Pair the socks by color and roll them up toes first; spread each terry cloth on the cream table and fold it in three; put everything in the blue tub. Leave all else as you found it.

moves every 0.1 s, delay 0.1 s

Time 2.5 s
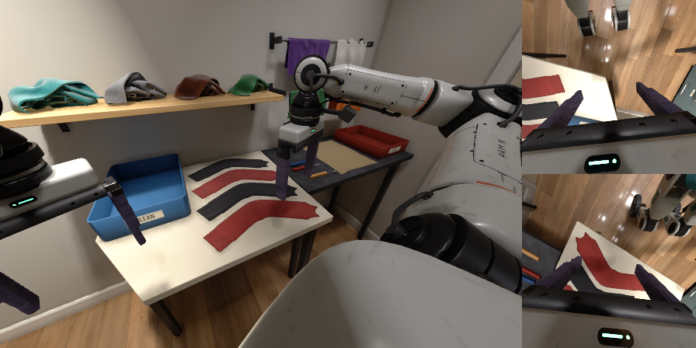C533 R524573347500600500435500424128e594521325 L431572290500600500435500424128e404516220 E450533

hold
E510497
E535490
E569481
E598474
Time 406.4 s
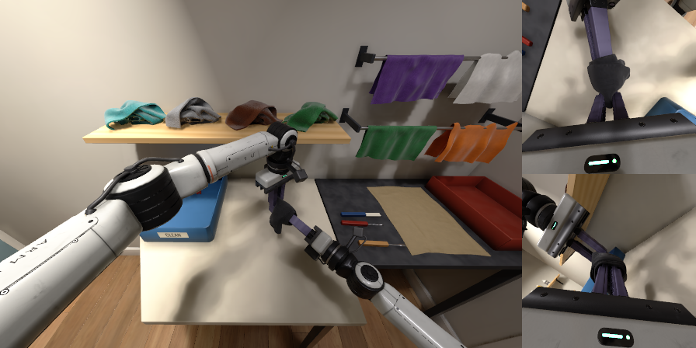C538 R516608344437500578540586532006e602604231 L512614348499600501422500437012e455548299 E500538

hold
hold
L503499497500501499496
hold
hold
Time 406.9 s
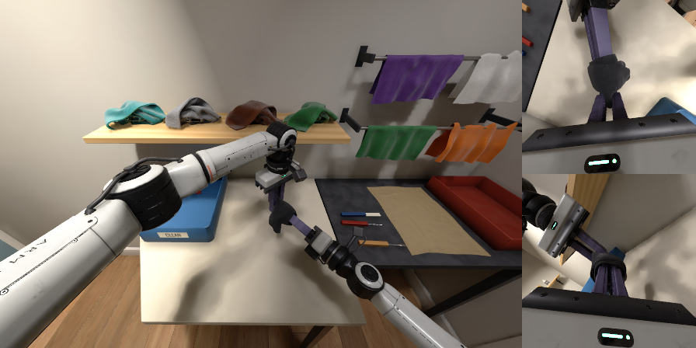C538 R516608344437500578540586532006e602604231 L512614348500600501422501437012e455548299 E500538

L503500498499500500500
hold
hold
hold
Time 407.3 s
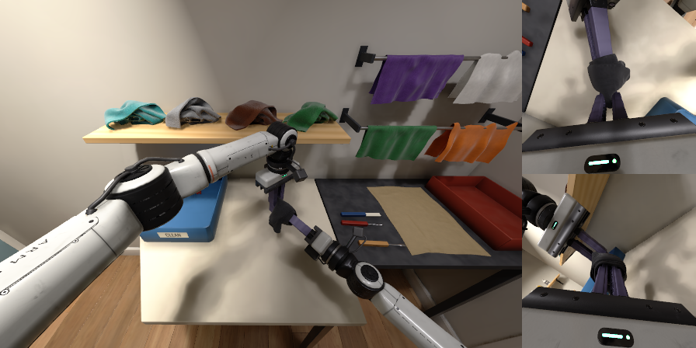C538 R516608344437500578540586532006e602604231 L512614348499600501422500437012e455548299 E500538

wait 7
R499500501
R500500499
R502500498
R503500497
R503500496
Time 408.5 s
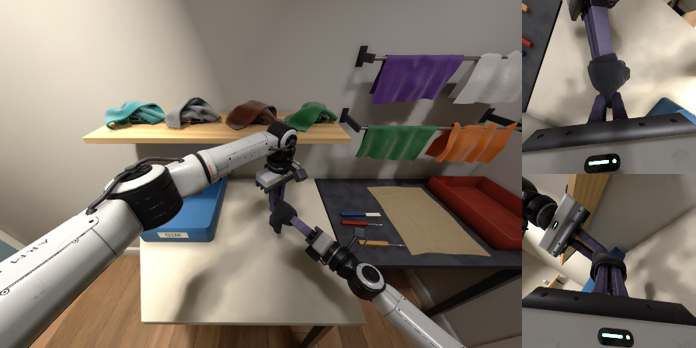C538 R517608343437500578540586532006e603604230 L512614348499600501422500437012e456548299 E500538

R504500495 L500500499
R504500495
R504501495
R504500495
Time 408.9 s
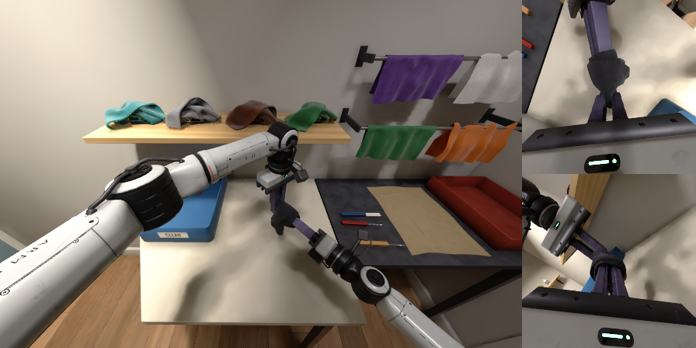C538 R518608342437500578540586532006e603604227 L513614347500600500422500437011e455548299 E500538

R505500495
R505501495
R503501496 L498500502500499500497
L497500502500499500497
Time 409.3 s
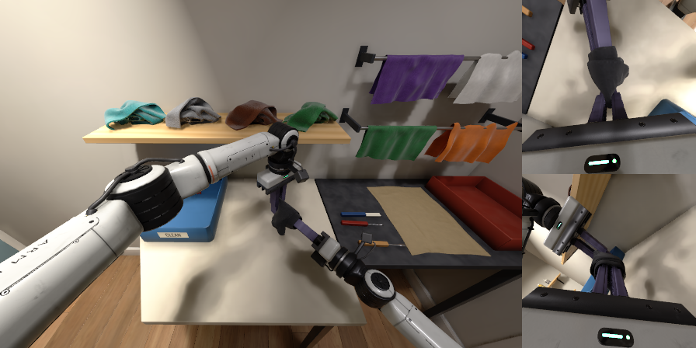C538 R520608340437500578539586532006e603603224 L513614347500600500422500438011e455549299 E500538

L497499503501500501497
R502500499 L497499503501500501497
L497499502500500500497
hold
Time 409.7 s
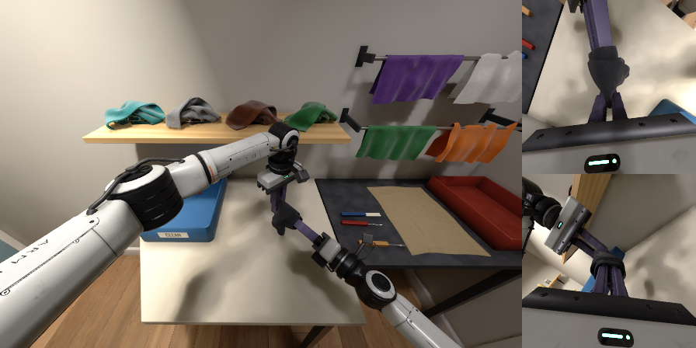C538 R520608339437500578539586532006e603603224 L514614347500600500422500438011e456548299 E500538

L496500503500499501497
L496500503500499501497
L497500502501500500497
L497499502501500500497
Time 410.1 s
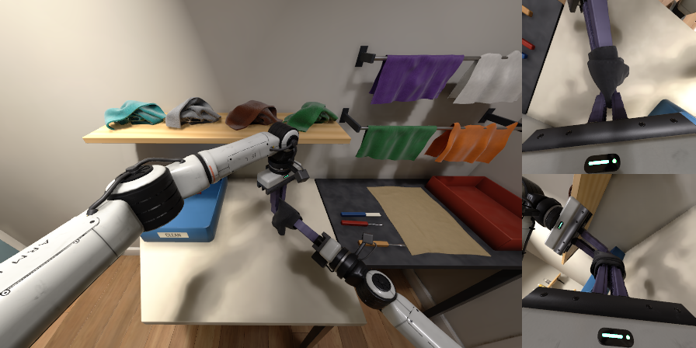C538 R520608339437500578539586532006e603603224 L513614347500600500422500437011e456548299 E500538

L496499503500499501497
R502501499 L497500502
L497500502500500501497
L497500503501500500497
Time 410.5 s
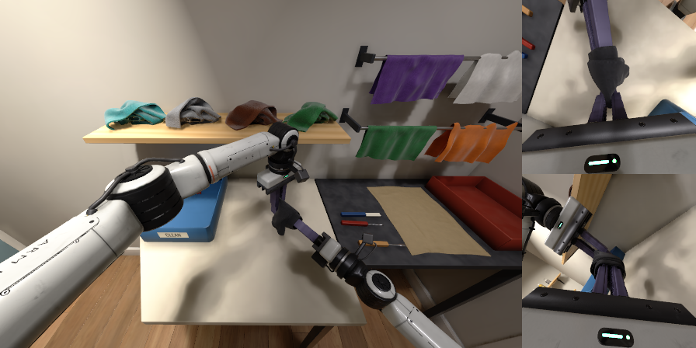C538 R520608339437500578539586532006e603603224 L513614347500600500422500437011e456548299 E500538

L497499503
L496499502500499501497
L497499502500499501497
hold
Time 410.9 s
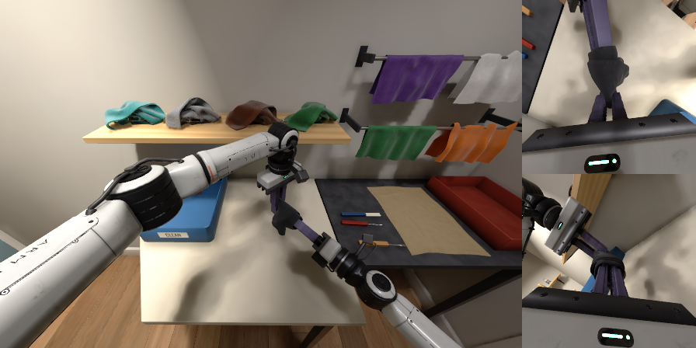C538 R520608339437500578539586532006e603603224 L513614347500600500422500437011e455548299 E500538

L497500503500500500497
L496500503500500500497
L497500502500500500497
L497499502501500501497
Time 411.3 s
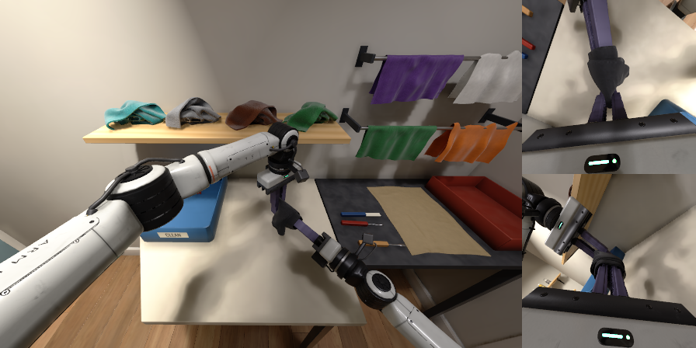C538 R520608339437500578539586532006e603603224 L513614347500600500422500437011e456549299 E500538

L497499502501499501497
L497499502500499500497
hold
R501501500501501498500 L496500503500500501497
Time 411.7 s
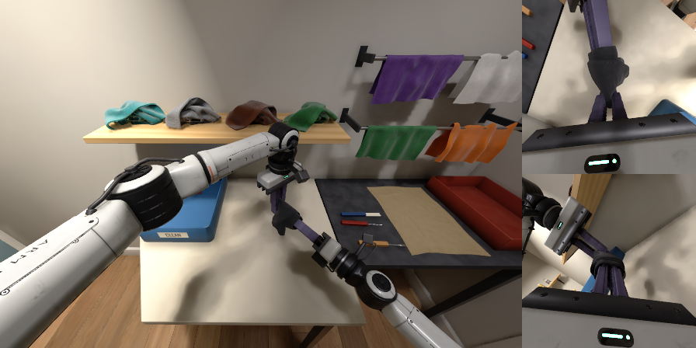C538 R520608339437500578539586532006e603603224 L514614347500600500422501437011e455548299 E500538

R500501501503501495500 L497500503500500501497
R499501502506500492500
R498501503509500490500 L497499502501500500497
R498500503510500488500 L497499501501500500497
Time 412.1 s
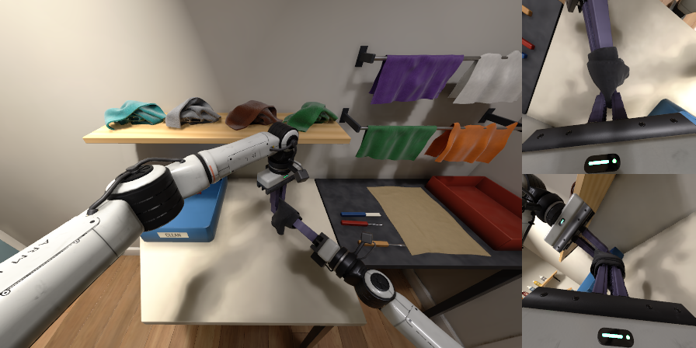C538 R519608340437500578545581536007e604603225 L513614347500600500422500437011e456548299 E500538

R498500502510500487500 L498500500500500500497
R499500502510500488500 L500500500499500500497
R500501502510501488500 L500500500500500500497
R499500501510501488500
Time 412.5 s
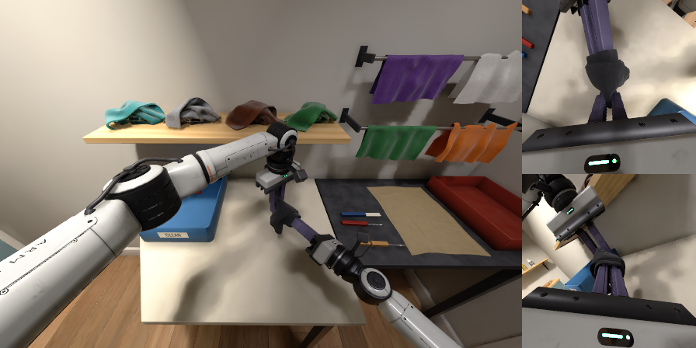C538 R518608341437500578559565548007e602604226 L513614348500600500422500437011e455548299 E500538

R499499501510500488500e502499503
R500500501509500488500
R500500501509500488500
R500499500510500488500
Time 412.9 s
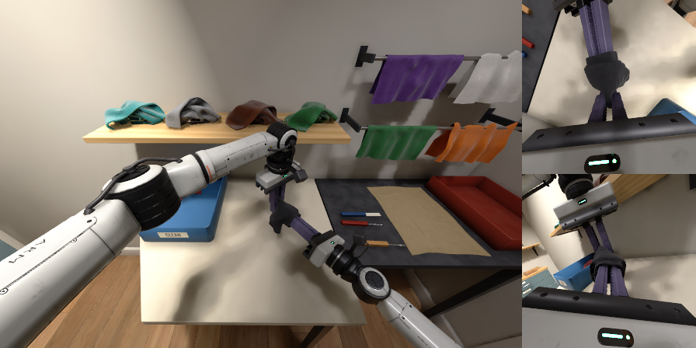C538 R518608342437500578569546556007e603604227 L513614348500600501422501437011e454548299 E500538

R499500500510500488500 L500500500499500501497
R499500501510500488500
R500499501510500488500 L500500500500500500497
R500499500509500490500
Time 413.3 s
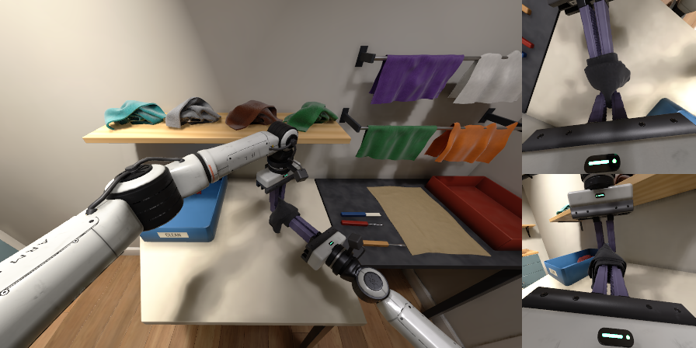C538 R518608342437500578576523561007e602604227 L513614348500600500422500437011e456548299 E500538

R500499500506500493500 L500500499500500500497
R500500500503500496500 L500501499500500500497
R500500500502500498500 L500501500500500500497
hold
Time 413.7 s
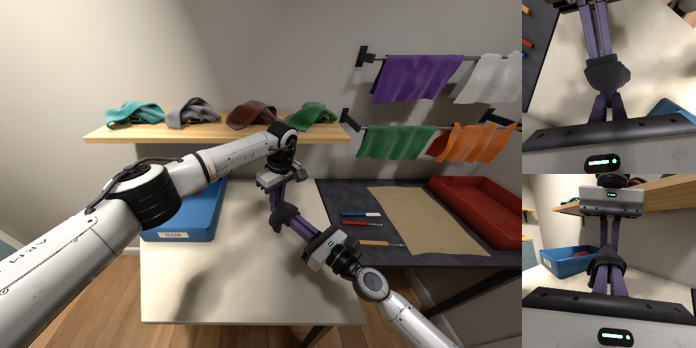C538 R518608342437500578578508562007e601605226 L513613348500600501422501437011e455548299 E500538

L500500500500500500497
L500500500500500500497
L500500500500500500497
L500500500499500500497
L500500500499500500497
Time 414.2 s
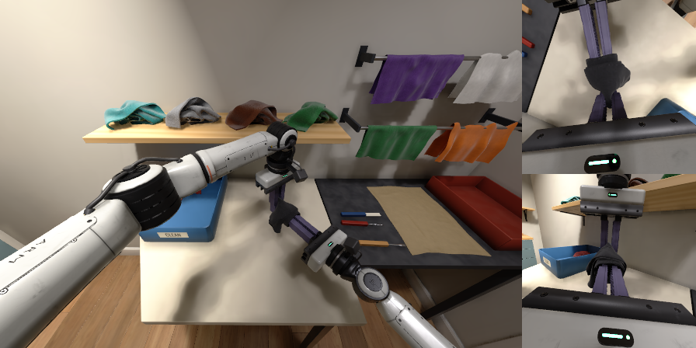C538 R518608342437500578578507562007e600606225 L513614348500600501422501437011e455548299 E500538

R500499500 L500500499500500501497
R501499499 L500500500500500501497
R502499497 L500500500500500500500
R503500496 L500500500500500500497
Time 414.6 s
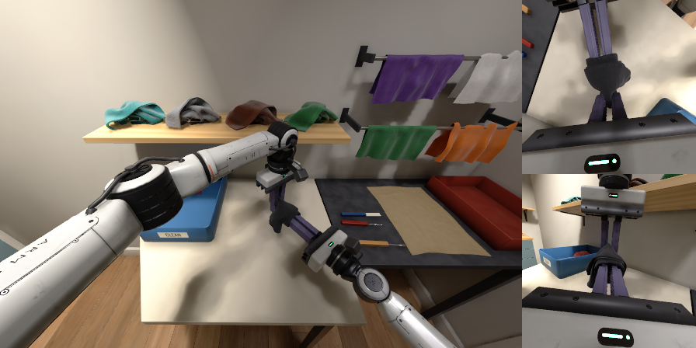C538 R518608341437500578578507562007e600605225 L513613348500600500422500437011e456548299 E500538

R504500496 L500501500500500500497
R504500496 L500500500500500500497
R503500495 L499500500500500500497
R503500495 L499500500500500500497
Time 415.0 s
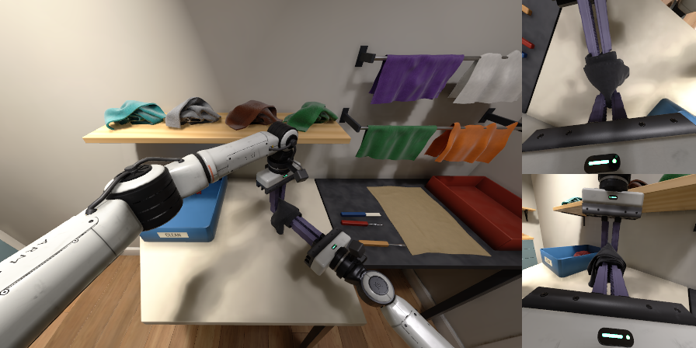C538 R520608340437500578578507563007e600606222 L513614348500600500422500437011e455548299 E500538

R503500496 L500500500500500500497
R502500497 L500500500500500500497
L500500501500500500497
L500500501500500500497
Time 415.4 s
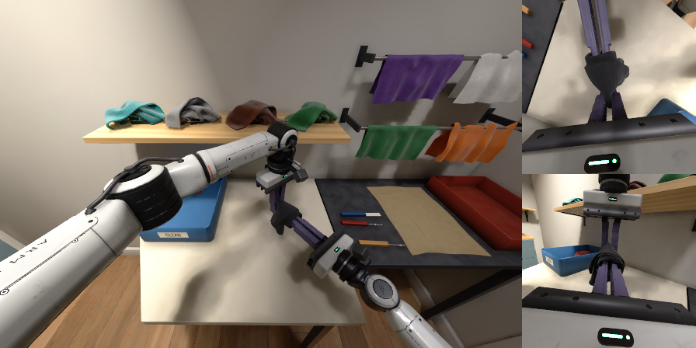C538 R521608338437500578578507562007e599606219 L513614348500600500422500437011e455548299 E500538

R501500500 L500499500500500500497
L500499500500500500497
L500500500500500500497
L500500500500500500497
L500500500500500500497
L500500500500500500497
L500500500500500500497
L500500500500500500497
R501500499 L500500500500500500497
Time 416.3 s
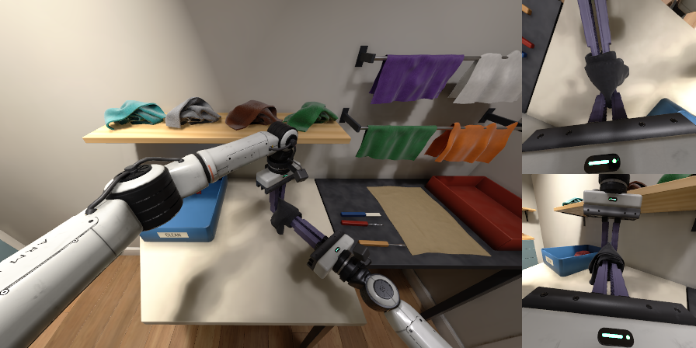C538 R521608338437500578578507562007e599606219 L513614348500600500422500437011e455548299 E500538

R502500497 L500500500500500500497
R504500494 L500500500500500500497
R507500491 L500500500500500500497
R508500490 L500500500500500500497
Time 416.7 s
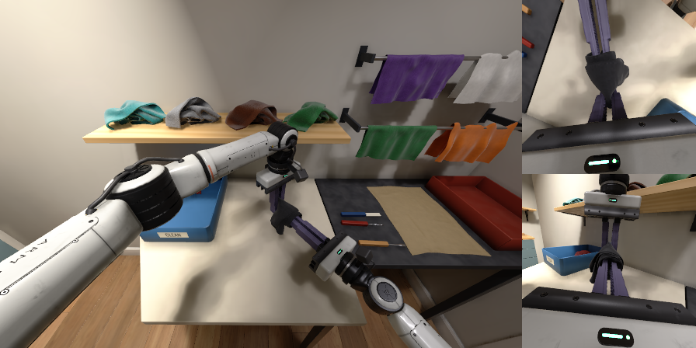C538 R523608336437500578578507562007e599606217 L513614348500600500422500437011e455548299 E500538

R508499490 L500500500500500500497
R508500490 L500500500500500500497
R508500490 L500499500500500500497
R508501489 L500499500500500500497
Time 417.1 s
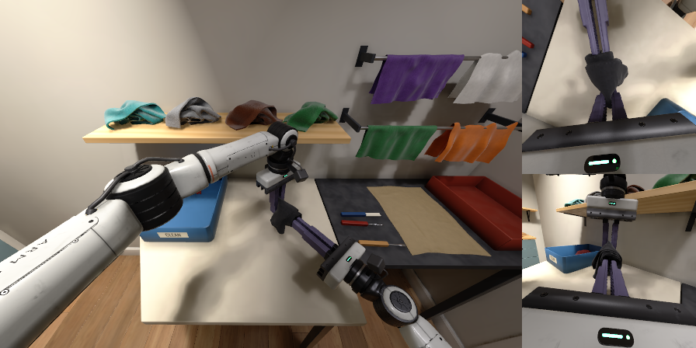C538 R526608331437500578578507562007e598605211 L513614348500600500422500437011e455548299 E500538

R509502490 L500500500500500500497
R508503490 L500500500500500500497
R507504490
R507504491 L500500500500500500497
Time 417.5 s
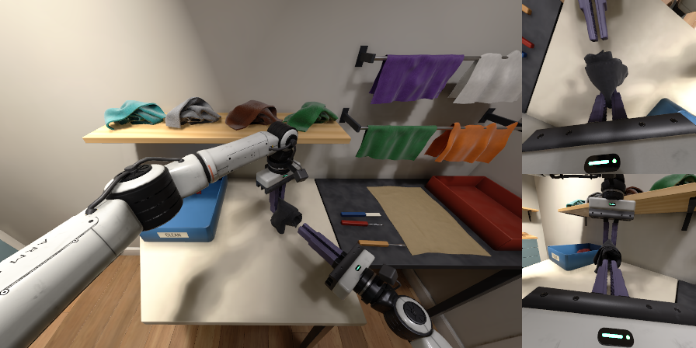C538 R530609327437500578578507562007e596605204 L513614348500600500422500437011e455548299 E500538

R506503494
R503502496
L500500500500500500497
hold
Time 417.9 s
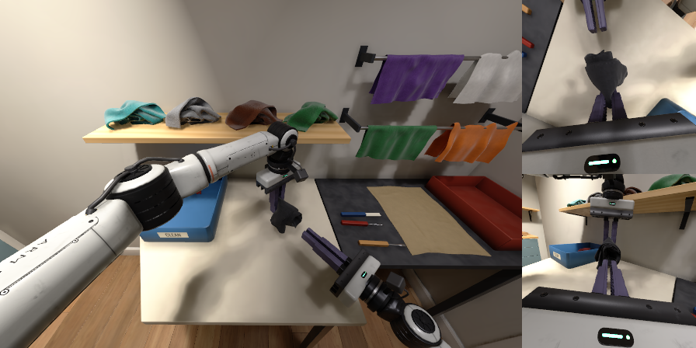C538 R532610324437500578578507562007e594605199 L513614348500600500422500437011e455548299 E500538

R500500500 L500500500500500500497
hold
L500500500500500500497
hold
L500500500500500500497
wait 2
L496497499500499499500
L489492499501498499500
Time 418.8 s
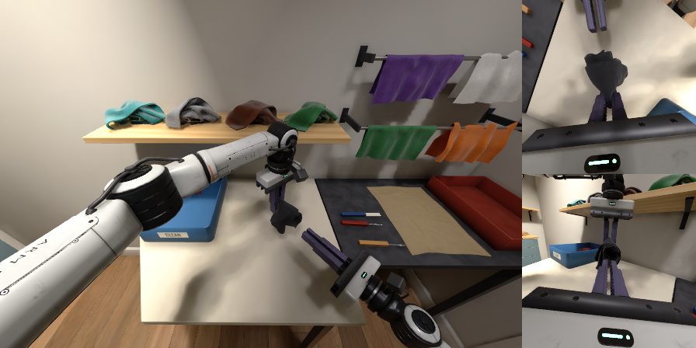C538 R532610324437500578578507562007e594605199 L513614348500600501422500437011e455548299 E500538

L481487499502496498497
L474483499502494497497
L469482500502494497497
L468484500502494497497
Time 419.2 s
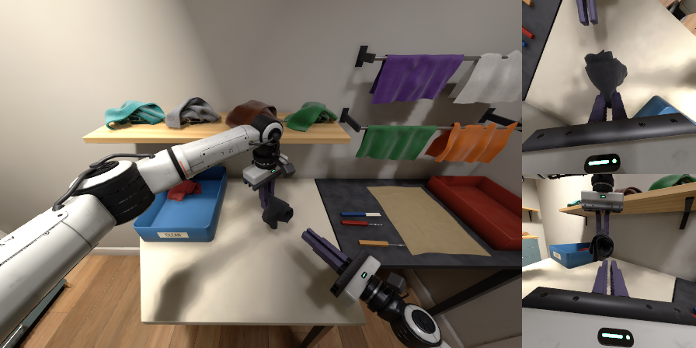C538 R532610324437500578578507562007e594605199 L503607348503600504427505432010e443548301 E500538

L468488500502493496497
L467493500503493497497e462506494
L466497501503492498497
L466498502503491498497
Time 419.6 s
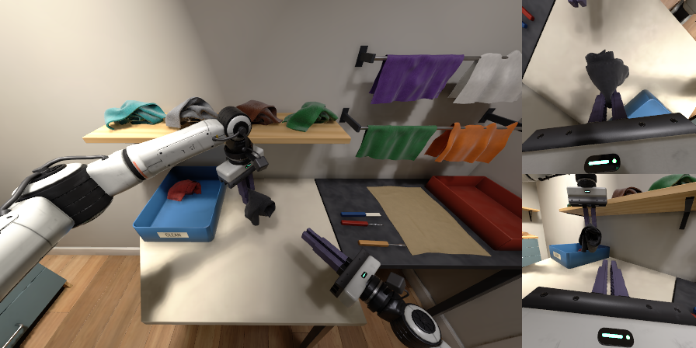C538 R532610324437500578578507562007e594605199 L489603348507599509435512425010e425548299 E500538

L465498503504490497497
L464499503504490497497
L464499503504491498497
L464499504504491498500
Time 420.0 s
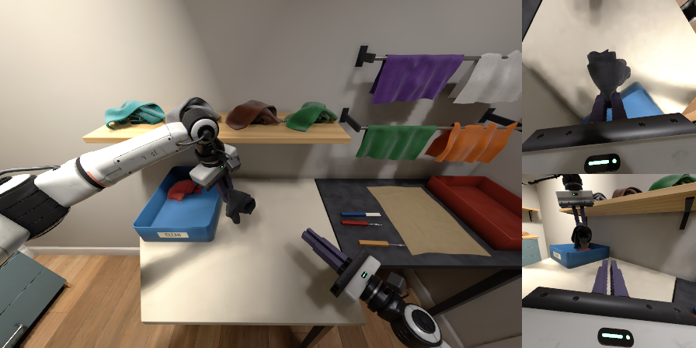C538 R532610324437500578578507562007e594604199 L473602349510598517447519418010e409550294 E500538

L464499504504490498497
L464499504503490498500
L464499505503490497500
L464499505504490497500
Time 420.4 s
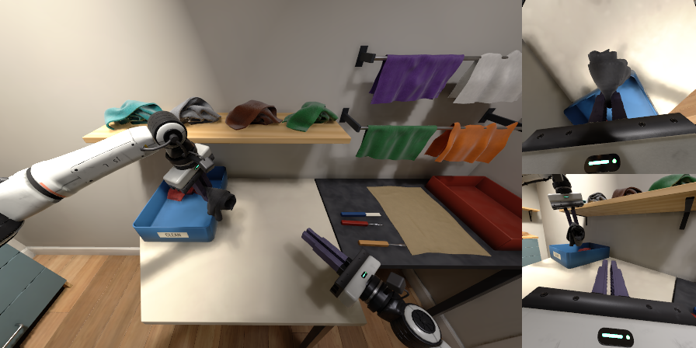C538 R532610324437500578578507562007e594604199 L457602351510597524460526412010e396551287 E500538

L463500505504491498500
L463500506505491499497
L463501506505491499500
L462501507504492499500
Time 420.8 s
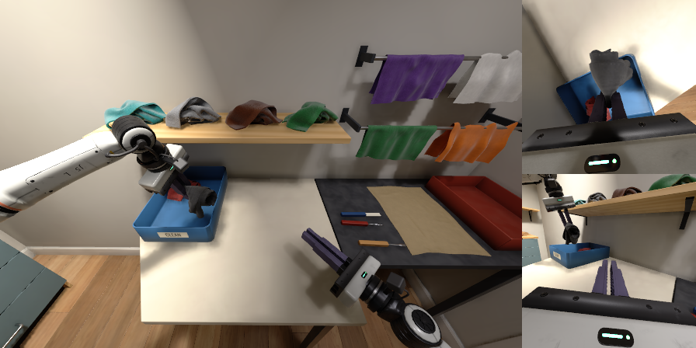C538 R532610324437500578578507562007e594605199 L440602353509594532474533409010e386551278 E500538

L461502509504492499500
L461503510504492500500
L462504511505492500500
L465504512505492499500
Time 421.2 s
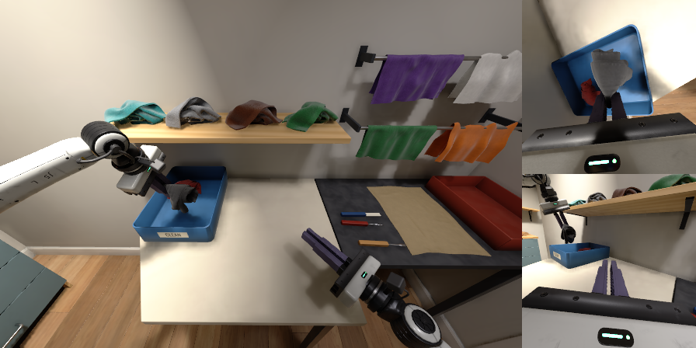C538 R532610324437500578578507562007e594605199 L423603357506592539485539409010e379551270 E500538

L469505512505492499500
L472506513504493499500
L476510515503494499500
L478517518503496500500
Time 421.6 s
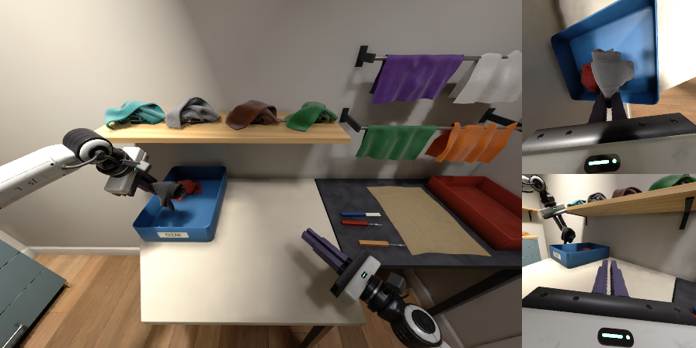C538 R532610324437500578578507562007e594605199 L410605363503589545496545411010e375552266 E500538

L482524520503498501500
L485529521502498500500
L490531520502498500500
L494531518
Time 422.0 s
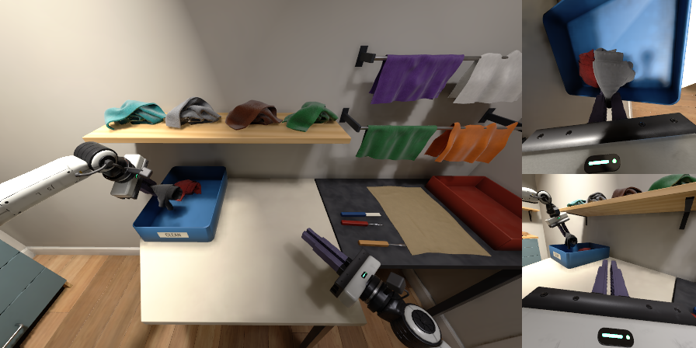C538 R532610324437500578578507562007e594604199 L402616372501588547499547412010e378556268 E500538

L498527514
L500521509
L500513504
L500505502
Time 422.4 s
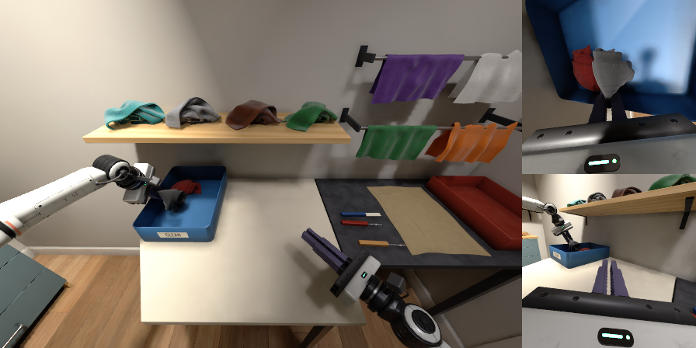C538 R532610324437500578578507562007e594604199 L401627377500588548499548412010e383560272 E500538

hold
hold
hold
hold
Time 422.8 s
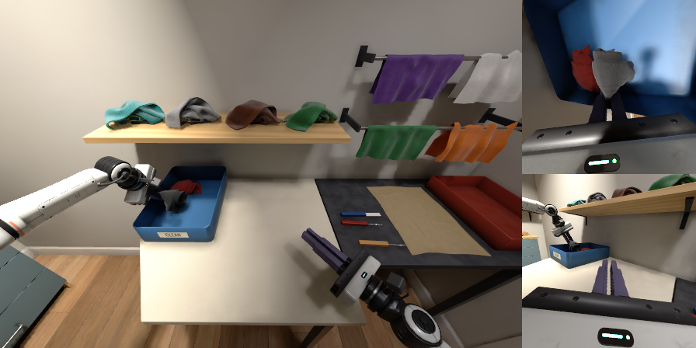C538 R532610324437500578578507562007e594604199 L401628378500588548499548412010e383561272 E500538

hold
hold
hold
hold
hold
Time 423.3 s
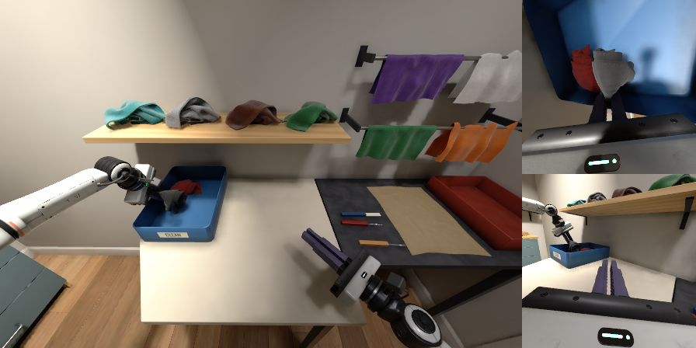C538 R532610324437500578578507562007e594604199 L401628378500588548499548412010e383561272 E500538

hold
hold
hold
hold
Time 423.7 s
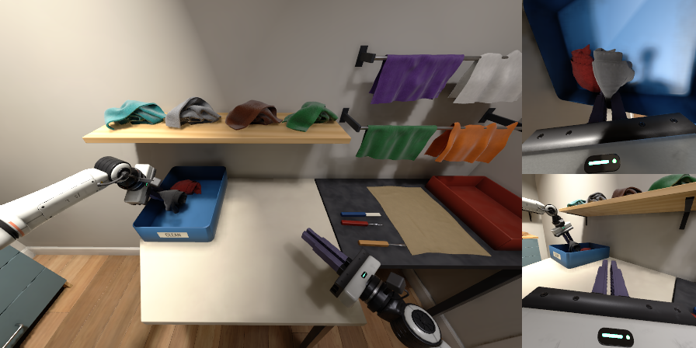C538 R532610324437500578578507562007e594604199 L401628378500588548499548412010e383561272 E500538

hold
hold
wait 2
L500502499
L500505499
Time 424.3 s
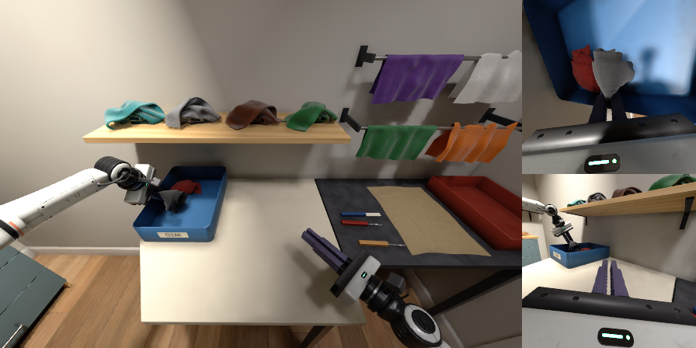C538 R532610324437500578578507562007e594604199 L401628378500588548499548413010e383561272 E500538

L500507498
L500508497
L500507495501500499500
L500506494
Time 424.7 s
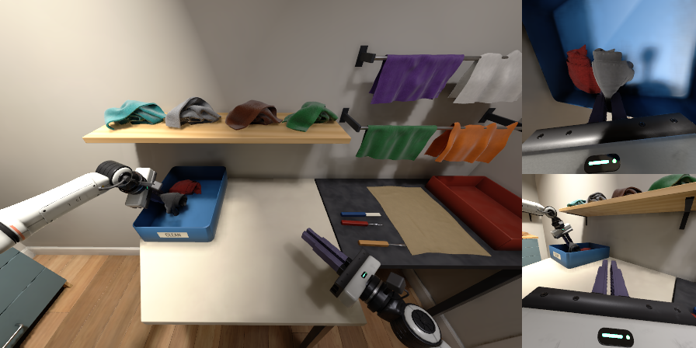C538 R532610324437500578578507562007e594604199 L401631376500587548499548413010e383562272 E500538

L500506493
L500506492
L500505491
L500505491
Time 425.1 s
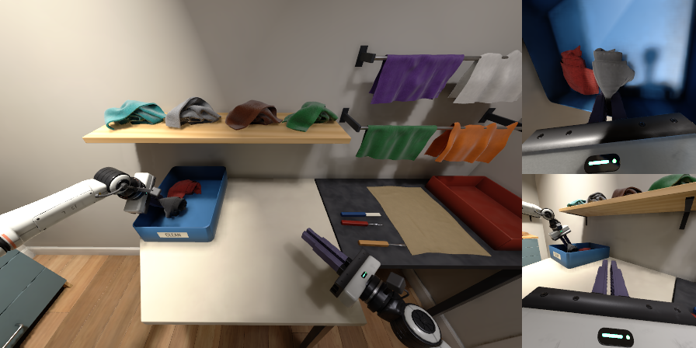C538 R532610324437500578578507562007e594604199 L401634373501587549499549413010e381563269 E500538

L500505491
L499504491
L500504491
L500505491499500500500
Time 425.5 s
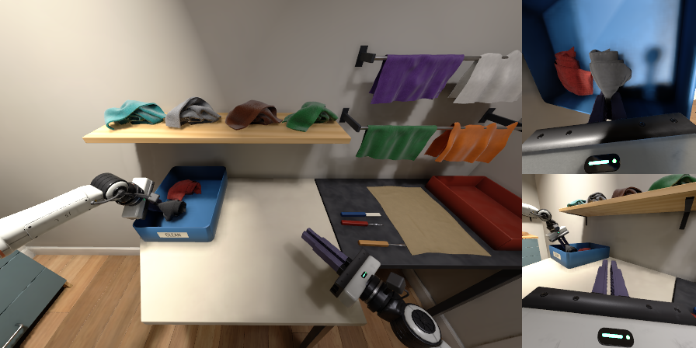C538 R532610324437500578578507562007e594604199 L401636369501587549499549413010e379563266 E500538

L500505491
L500504491499500500500
L500503493499500500500
L500502495
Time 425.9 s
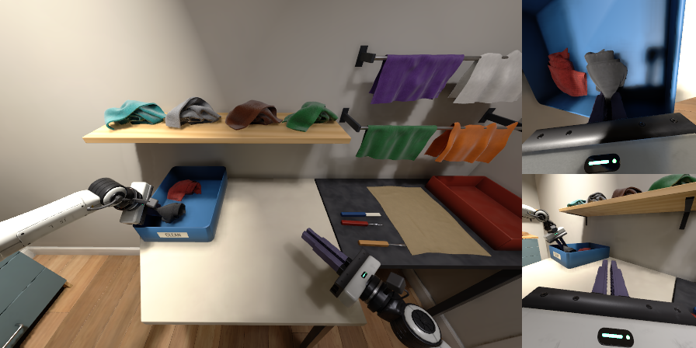C538 R532610324437500578578507562007e594605199 L401638365501588548499548412010e377563263 E500538

L500502497
hold
hold
L500500500
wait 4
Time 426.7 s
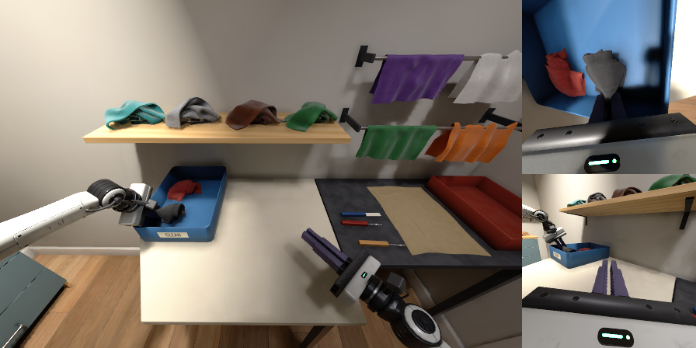C538 R532610324437500578578507562007e594604199 L401638364501588547499547412010e377563263 E500538

L500500500499500500540
L500500500499500500540
L500500500500500500540
L500500500500500500540
L500501500500499500540
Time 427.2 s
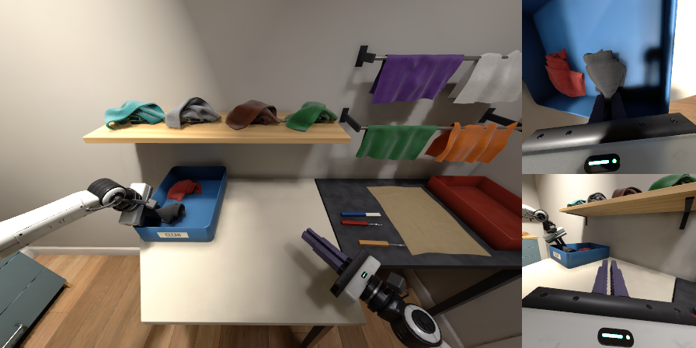C538 R532610324437500578578507562007e594604199 L401638364501588547499547412010e377563263 E500538

L500500500500499500527
hold
hold
hold
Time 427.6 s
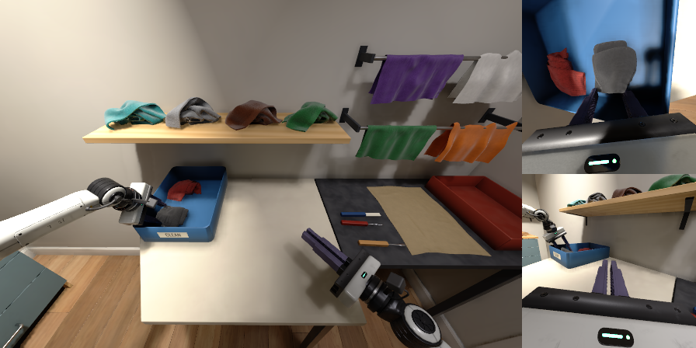C538 R532610324437500578578507562007e594605199 L401637364501588547500547412054e377563263 E500538

L499500497
L498495495
R500500500 L498489494499501500500
L499483493
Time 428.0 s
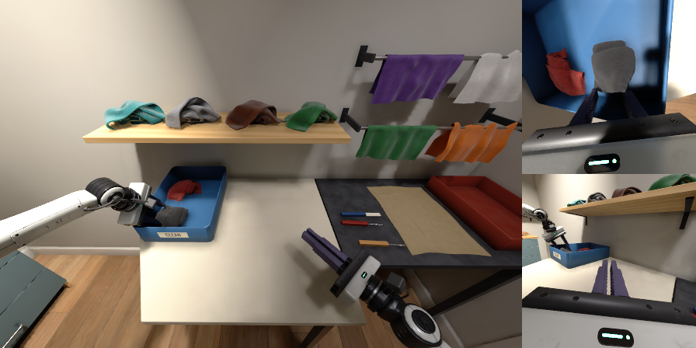C538 R532610324437500578578507562007e594605199 L401636363500589547499547411054e376562262 E500538

L500482493499501500500
L500482493499501500500
L500482493499501500500
L501482494499501500500
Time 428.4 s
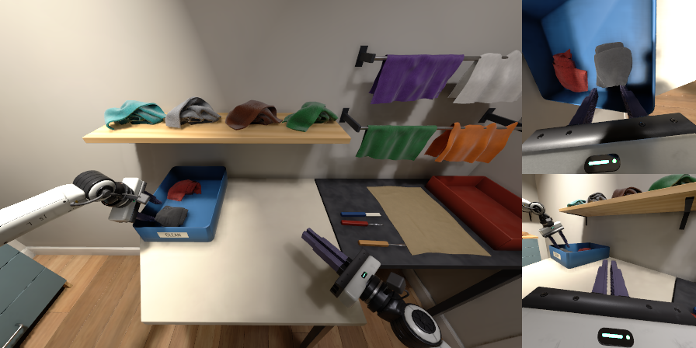C538 R532610324437500578578507562007e594605199 L400629360501589545498545411054e373559260 E500538

L501482494498501500500
L502482495498502500500
L502485496
L501490497
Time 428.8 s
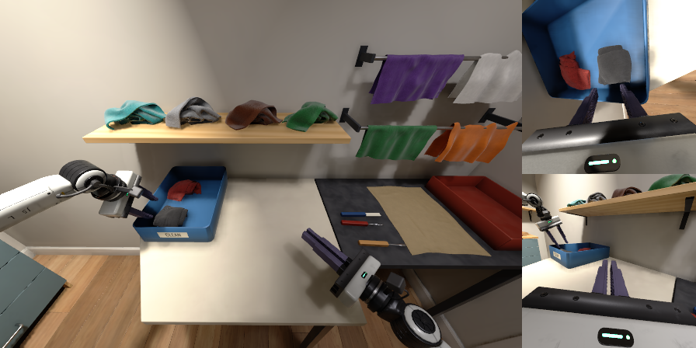C538 R532610324437500578578507562007e594605199 L401621357502590544496544410054e372555258 E500538

hold
L500499500
hold
hold
L501500501500503502494
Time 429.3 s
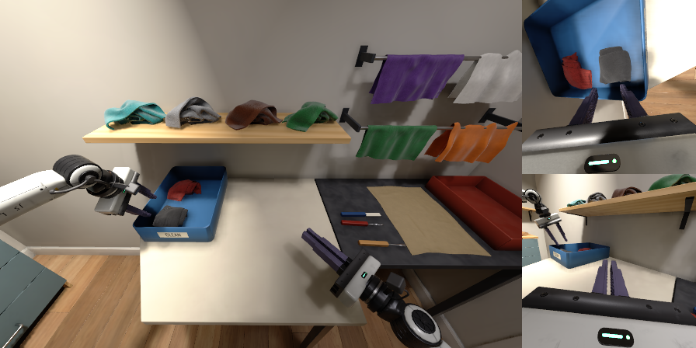C538 R532610324437500578578507562007e594605199 L401618357502590543496543410054e371555258 E500538

L501500503500506504500
L501500505500510505494
L501500506501513506494
L502500507501513507500
